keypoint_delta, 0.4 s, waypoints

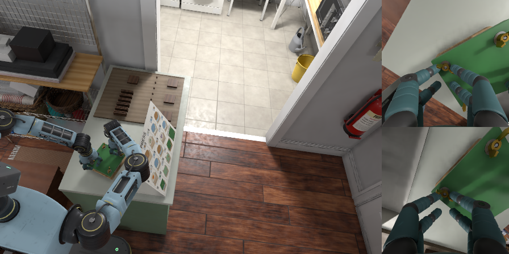R -274 1246 661, 0 100 0, -94 0 -34, 15, tips 18 -15 131, 19 16 131, -19 15 131, -19 -15 131. L -399 1246 575, 0 100 0, 81 0 59, 17, tips 19 16 131, 19 -17 132, -19 -16 131, -19 16 131. Base. Camera 2142, 8 83 56, 100 -9 0

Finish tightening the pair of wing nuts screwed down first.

R503500502496500492502500505t500500500i500498500m500500500r500500500 L500501499490500492512500509t497491497i500515495m500500501r500500501 B500500500
